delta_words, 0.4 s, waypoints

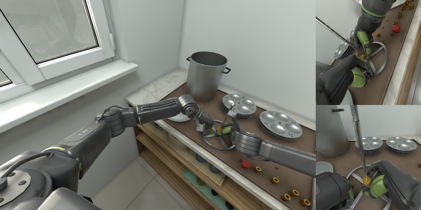R 305 533 391, -36 79 50, 85 5 53, 37, tips 15 21 125, 24 72 125, 6 72 125, -9 40 63, -22 40 56. L 220 550 392, 1 100 1, -98 1 -19, 0, tips 14 -44 122, 26 -47 123, 6 -52 124, -10 -43 56, -22 -42 51. Base. Camera 1438, 0 68 73, 100 0 0

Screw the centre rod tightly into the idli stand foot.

R right 1 down 1 away 1 ccw 8t500500500i500500500m500501500r500500503l501498502 L left 1 down 3 tipaway 0t506471483i494510494m499516490r500500500l500500500 B500500500
